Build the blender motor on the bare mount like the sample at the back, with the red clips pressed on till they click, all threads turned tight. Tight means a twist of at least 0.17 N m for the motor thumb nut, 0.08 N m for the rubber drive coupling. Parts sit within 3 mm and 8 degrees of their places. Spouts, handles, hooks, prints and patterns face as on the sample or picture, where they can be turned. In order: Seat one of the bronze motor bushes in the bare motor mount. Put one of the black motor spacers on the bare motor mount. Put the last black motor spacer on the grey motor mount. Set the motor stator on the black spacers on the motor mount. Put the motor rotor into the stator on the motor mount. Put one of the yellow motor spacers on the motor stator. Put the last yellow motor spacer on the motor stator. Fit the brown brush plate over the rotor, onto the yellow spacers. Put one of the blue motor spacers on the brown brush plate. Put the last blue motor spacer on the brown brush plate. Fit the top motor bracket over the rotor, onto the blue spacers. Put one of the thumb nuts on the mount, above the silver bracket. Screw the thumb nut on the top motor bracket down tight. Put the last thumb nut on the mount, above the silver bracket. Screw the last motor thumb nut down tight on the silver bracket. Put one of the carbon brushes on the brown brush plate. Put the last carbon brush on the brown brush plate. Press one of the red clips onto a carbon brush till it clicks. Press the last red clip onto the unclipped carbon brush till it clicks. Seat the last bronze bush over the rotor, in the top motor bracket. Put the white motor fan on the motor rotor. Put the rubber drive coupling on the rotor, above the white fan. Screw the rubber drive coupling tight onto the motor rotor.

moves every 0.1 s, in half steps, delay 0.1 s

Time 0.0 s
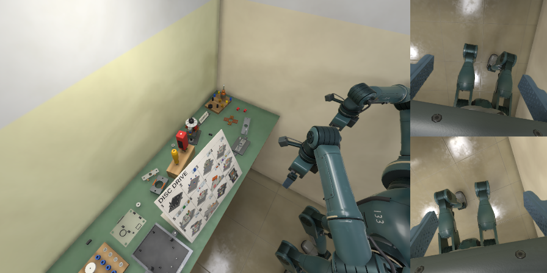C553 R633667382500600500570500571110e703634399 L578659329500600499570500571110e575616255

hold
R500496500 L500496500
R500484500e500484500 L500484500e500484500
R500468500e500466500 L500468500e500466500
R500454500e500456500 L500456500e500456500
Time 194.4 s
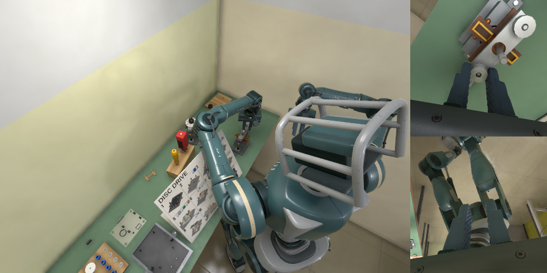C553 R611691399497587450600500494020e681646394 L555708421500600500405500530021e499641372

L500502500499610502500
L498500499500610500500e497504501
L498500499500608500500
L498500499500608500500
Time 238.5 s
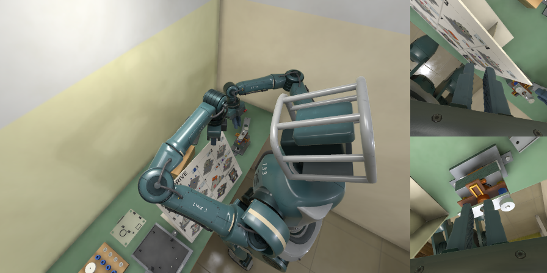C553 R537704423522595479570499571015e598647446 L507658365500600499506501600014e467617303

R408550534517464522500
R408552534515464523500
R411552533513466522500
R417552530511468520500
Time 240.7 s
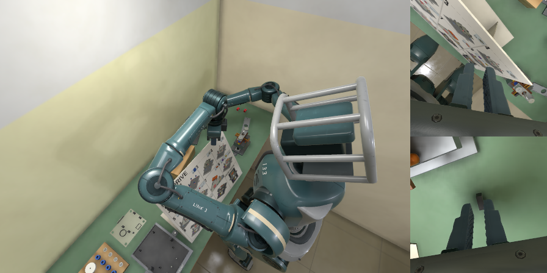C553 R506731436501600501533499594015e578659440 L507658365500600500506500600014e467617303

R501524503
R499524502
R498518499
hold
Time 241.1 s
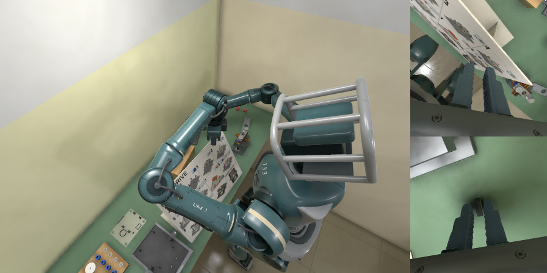C553 R506735436501600501533499594015e578662440 L507658365500600500506500600014e467617303

R500502500
hold
hold
R500500500500500500485
hold
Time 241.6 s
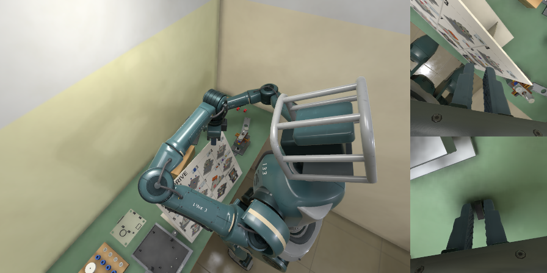C553 R505736436501600501533499594013e578662440 L507658365500600500506500600014e467617303

hold
hold
R500494500
R500482500
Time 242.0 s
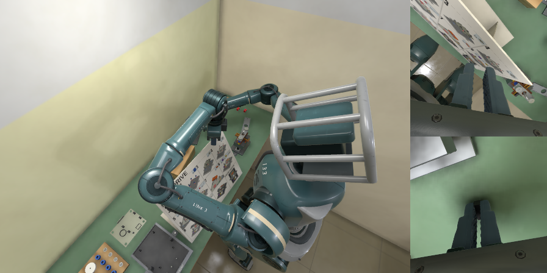C553 R505735436501600501533499594006e578662440 L507658365500600499506501600014e467617303

R505464499
R516448493499502502500e519466511
R535442484500506500500
R559444474500510500500
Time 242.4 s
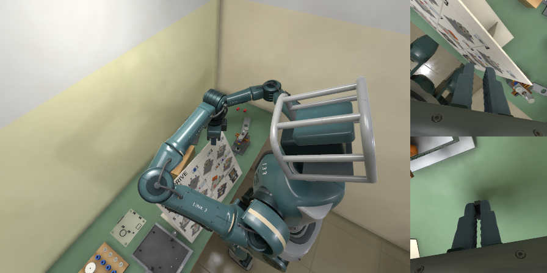C553 R509725434500600501535499594006e582655442 L507658365500600500506500600014e467617303

R577452469500514500500
R583454465498516499500
R585458462498516499500
R588458461498516499500
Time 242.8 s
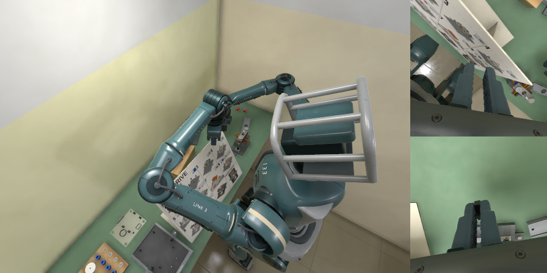C553 R527715427499600501545499589006e599650446 L507658365500600499506500600014e467617303

R583464465498516499500
R574476469499514497500
R551490477501510498500
R529504487500506500500
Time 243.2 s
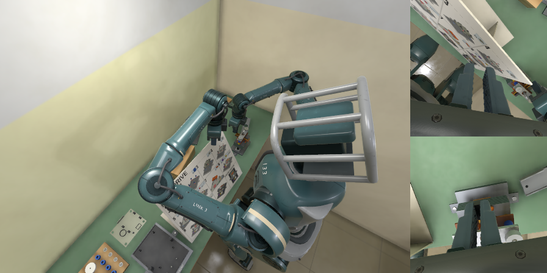C553 R542710420500600501554499584006e611648447 L507658365500600500506500600014e467617303

R513508494
hold
R500502500
hold
hold
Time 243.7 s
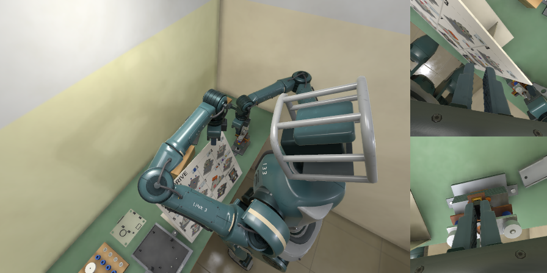C553 R543711419499600501555500584006e613649447 L507658365500600500506500600014e467617303

hold
R498502499
R498504499
R501506498
R502504497
R504502498
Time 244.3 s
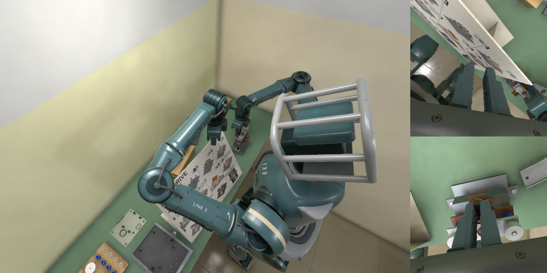C553 R543712419500600501555500584006e613649447 L507658365500600500506500600014e467617303

hold
R501500498
R501502498
R501504498
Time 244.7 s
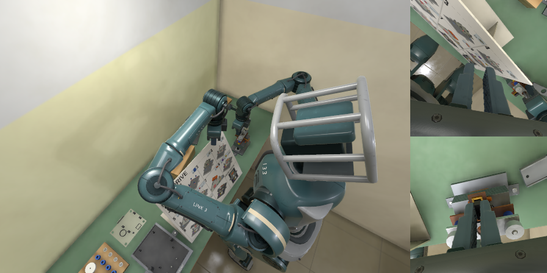C553 R544712418499600501555500584006e613650447 L507658365500600500506500600014e467617303

hold
R502502501
hold
R501500503
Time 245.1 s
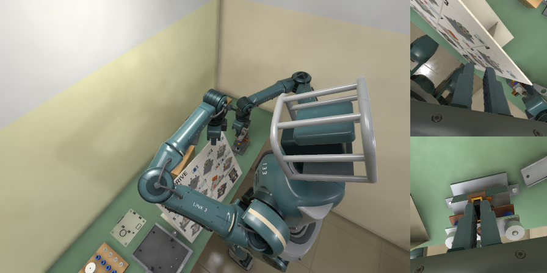C553 R544713418499600501555500584006e613650447 L507658365500600500506500600014e467617303

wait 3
R500502500
R499502502501500498500
R497504501
hold
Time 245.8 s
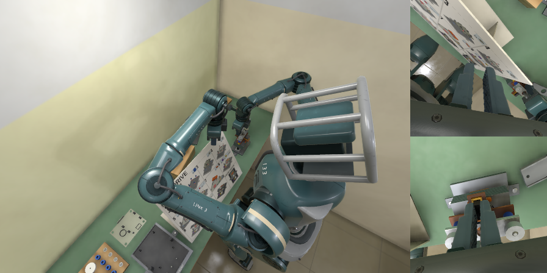C553 R544713418500600501555499584006e613650447 L507658365500600500506500600014e467617303

R499500502
R500500500
R500502500
hold
hold
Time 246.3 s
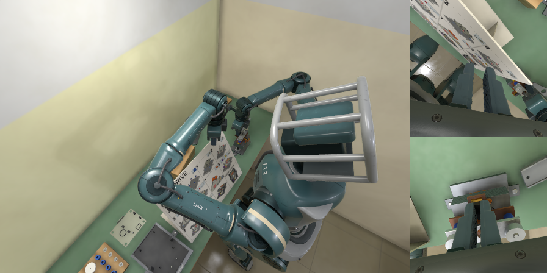C553 R544713419500600501555499584006e613650447 L507658365500600500506500600014e467617303

hold
R500500500500500500520
hold
hold
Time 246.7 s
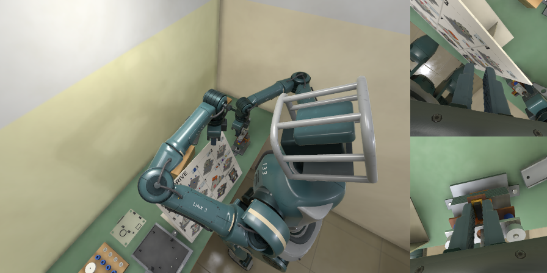C553 R544713419500600501555499584021e613650447 L507658365500600500506500600014e467617303

hold
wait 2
R500494500
R500484500e504484500
R500470504500506500500
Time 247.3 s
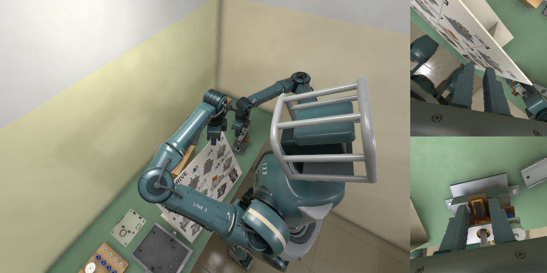C553 R544712419500600501555499584026e613649447 L507658365500600499506501600014e467617303

R501458510500514500500
R507464520500528500500
R512486535500546500500
R513504545500560500500
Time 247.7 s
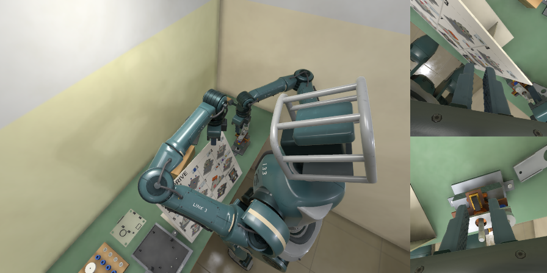C553 R545705422500600501568499574026e616647446 L507658365500600500506500600014e467617303

R514514550500566500500
R516516551500568500500
R516518551500570500500
R514518550500570500500
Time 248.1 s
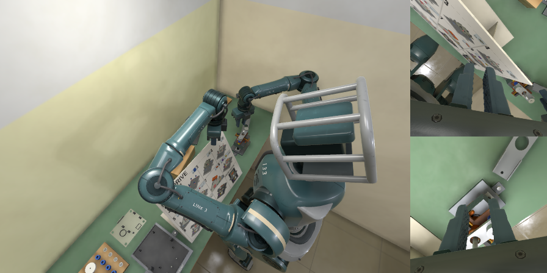C553 R548708433500600501595500532026e623649445 L507658365500600500506500600014e467617303

R516518551500570500500e521504496
R515516553500570500500e521502496
R515516553500568500500e514502496
R514516550500568500500
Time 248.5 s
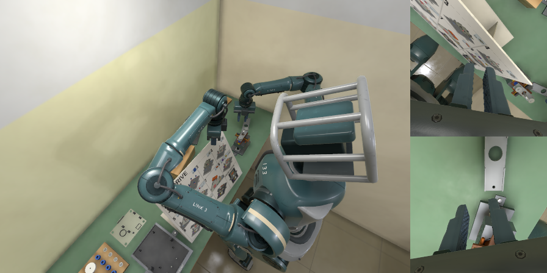C553 R552712444500600500598500479026e627650445 L507658365500600500506500600014e467617303

R514516550502570501500
R516518551502570501500
R516518551500570500500
R516516551500570500500
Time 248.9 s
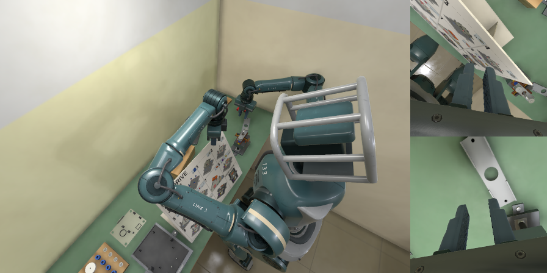C553 R555716455500600500574500432026e629651444 L507658365500600500506500600014e467617303

R514516550500570500500
R514518550500568500500
R513518552500568500500e497498501 Le500502500
R514516550500570500500
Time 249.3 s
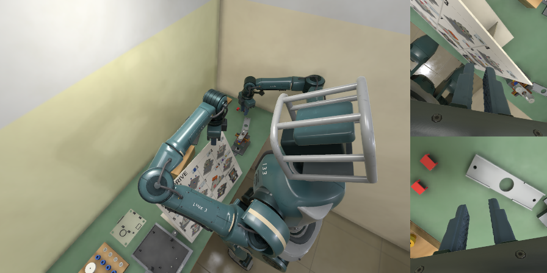C553 R559719466500600500529500404026e629652444 L507658365500600500506500600014e467617303

R514516550501570498500
R516518551501570498500
R515516553502570501500
R515520549502564501500
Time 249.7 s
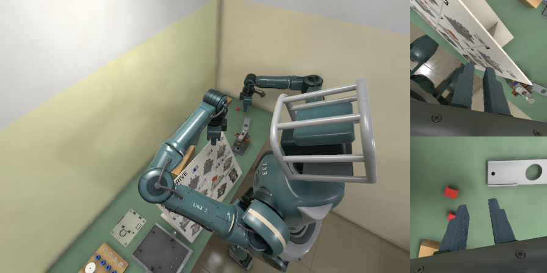C553 R562723478501600500477500403026e627654444 L507658365500600500506500600014e467617303

R512524542500556500500
R508526530500540500500
R504522516500522500500
R503516506500510500500
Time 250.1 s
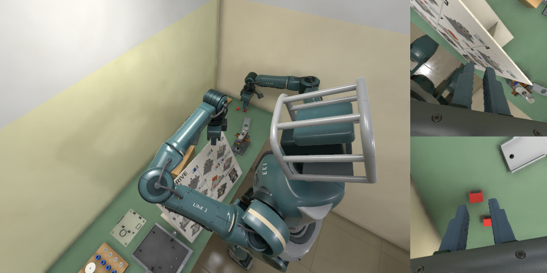C553 R565728486500600500443500418026e625656445 L507658365500600500506500600014e467617303

hold
hold
hold
R498504499502502501500
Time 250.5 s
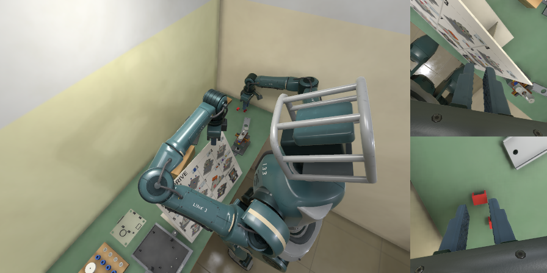C553 R565730486500600500441500419026e625656445 L507658365500600500506500600014e467617303

R499510497502506501500
R501522498501508498500
R501530498500506500500
R499528497500504500500
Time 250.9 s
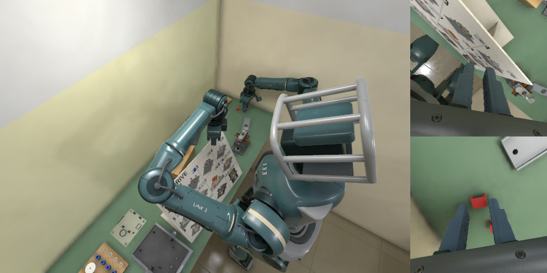C553 R565734486500600501437501422026e624657445 L507658365500600500506500600014e467617303

R500520500
R500512500
hold
hold
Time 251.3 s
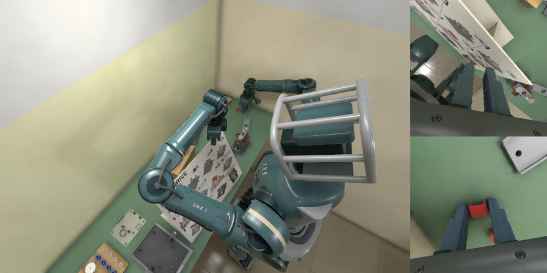C553 R565737486500600501436501423026e624658445 L507658365500600500506500600014e467617303

hold
R500498500500500500473
hold
R500500500
hold
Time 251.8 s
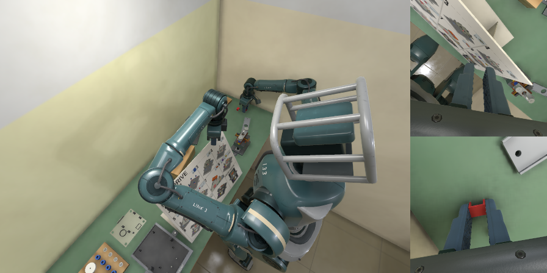C553 R565737486500600501437501423019e624658445 L507658365500600500506500600014e467617303

R500494500
R499484497500496500500
R498472487500484500500
R497462473500466500500
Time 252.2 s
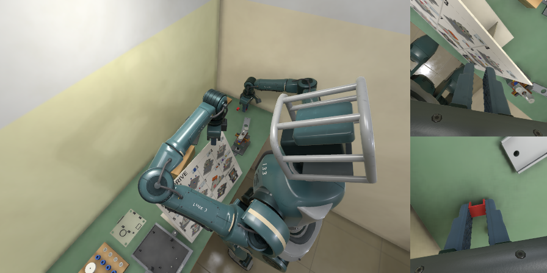C553 R565733484500600501441501420018e625657445 L507658365500600499506501600014e467617303

R496458460500448500500e524480495
R495462449498434499500e524480495
R494468443498428499500
R492468442500428500500
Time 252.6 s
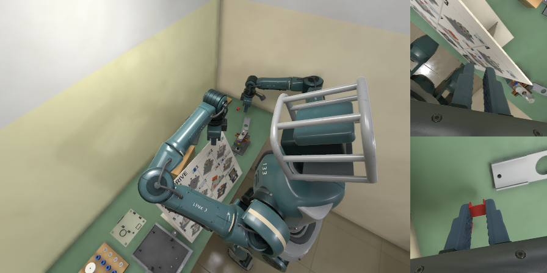C553 R563724472500600501490501401018e630654444 L507658365500600499506501600014e467617303

R492466442500426500500
R494468443498426499500
R494468443498426499500
R494468443500426500500
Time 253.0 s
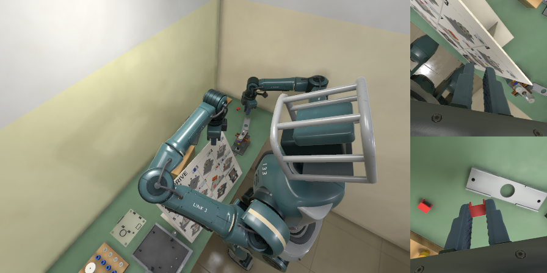C553 R562718461500600501538501408018e634652442 L507658365500600499506501600014e467617303

R492468442500426500500
R492468442498426499500e501486498
R491466444498428499500
R494468443500426500500
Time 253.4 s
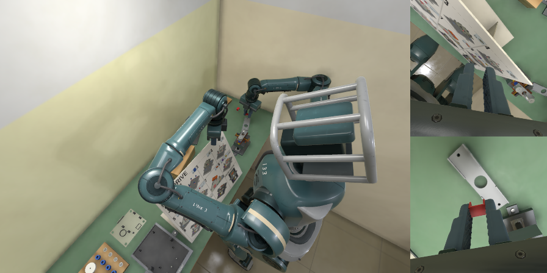C553 R560711449500600501581500442018e635650442 L507658365500600499506501600014e467617303

R494468443500426500500
R494468443498426499500
R492468442498426499500
R493468440500426500500
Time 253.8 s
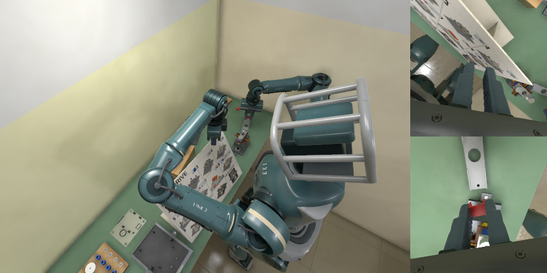C553 R559704436500600501600500495018e633649443 L507658365500600499506501600014e467617303

R493472440500428500500e484486504
R492478439498428499500e478482506
R493482438498426499500
R494484436500426500500
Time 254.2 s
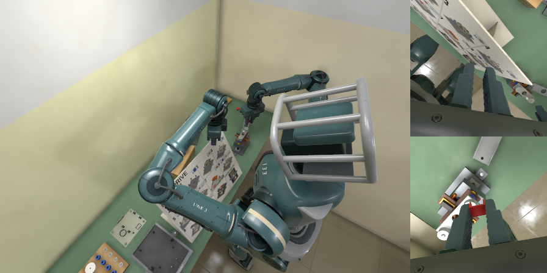C553 R557698423500600501587500549018e629646444 L507658365500600499506501600014e467617303

R493494440500432500500
R494508448500440500500
R495530465498458499500
R497556482498478499500
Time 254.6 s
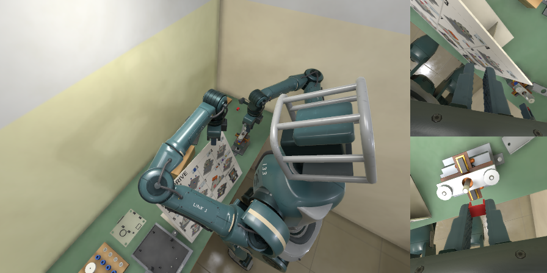C553 R555702411500600501557499582018e622646445 L507658365500600500506500600014e467617303

R500562493499492502500
R501548498
R500526500e500504500
R500510500
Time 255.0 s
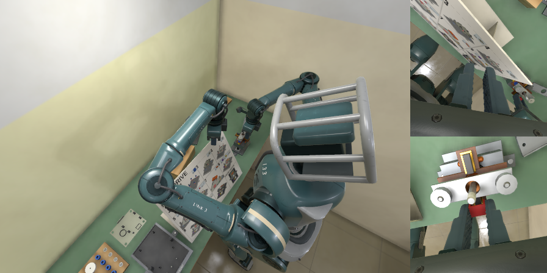C553 R555710411500600500555500584018e622649446 L507658365500600500506500600014e467617303

hold
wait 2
R500500500
R499502502
R498506499
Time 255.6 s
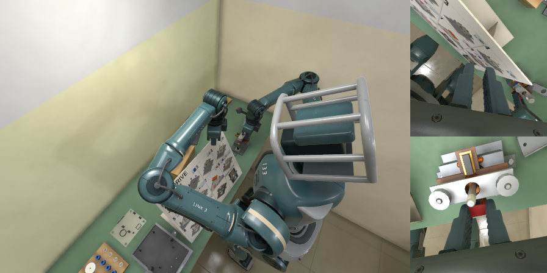C553 R555711411500600501555500583018e622649446 L507658365500600500506500600014e467617303

R498508499
R498508499
R500508500
hold
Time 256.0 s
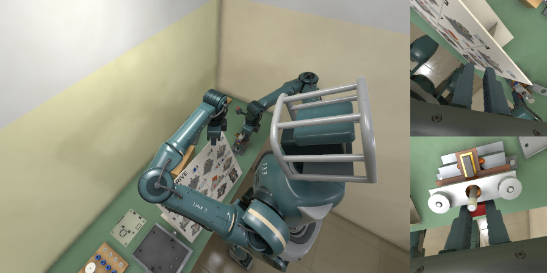C553 R555713411500600500555500583018e621650446 L507658365500600500506500600014e467617303

R500504500
hold
R500504500
hold
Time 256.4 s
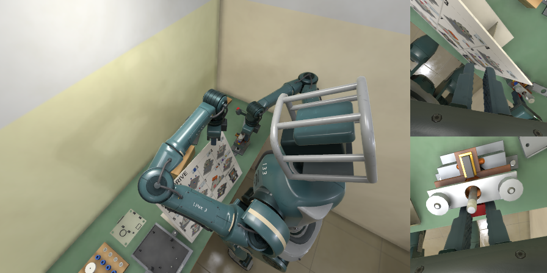C553 R555713411500600501555500583018e621650446 L507658365500600500506500600014e467617303

hold
R502500501
hold
R501500503
hold
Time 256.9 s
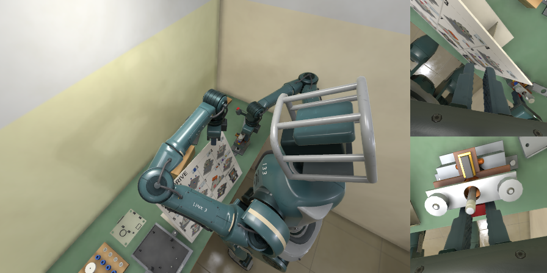C553 R555714411499600500555500583018e621650446 L507658365500600500506500600014e467617303

R500502500
hold
R500504500
hold
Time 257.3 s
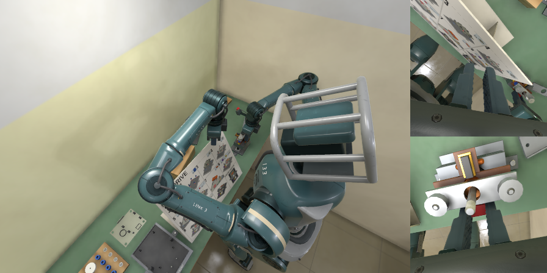C553 R555714411500600500555500583018e621651446 L507658365500600500506500600014e467617303

R500502500
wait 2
R500504500
R500506500
R500512500
R500516500
R500522500
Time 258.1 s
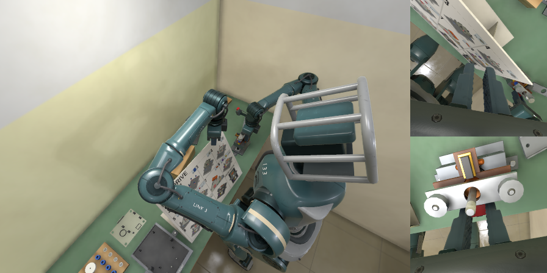C553 R555714411499600501555500583018e621651446 L508658365500600500506500600014e467617303

R500528500
R500528500
R500530500
hold
hold
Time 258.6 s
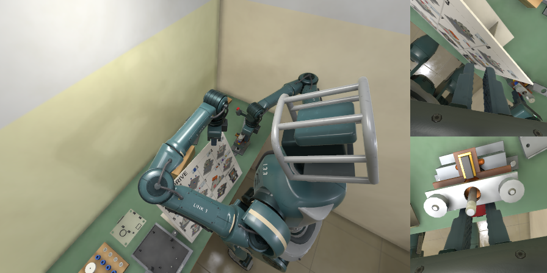C553 R555714411499600501555499583018e621651446 L508658365500600500506500600014e467617303

R500526500
R500522500
R500514500
R500506500
R500500500
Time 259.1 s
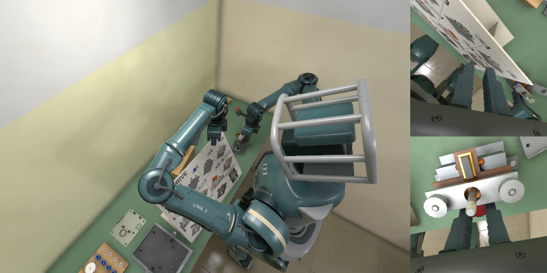C553 R555714411500600501555500583018e621651446 L507658365500600500506500600014e467617303

R500498500
R500496500
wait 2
R500496500500500500510
R500496500500500500508
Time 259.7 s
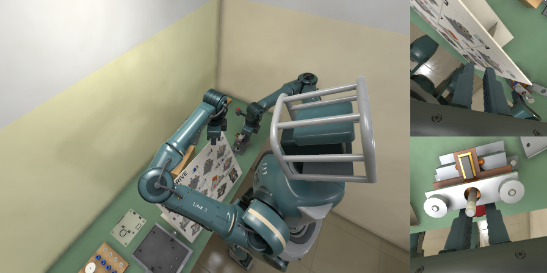C553 R555714411500600500555500583021e621651446 L507658365500600500506500600014e467617303

hold
hold
R500496500
R500484500
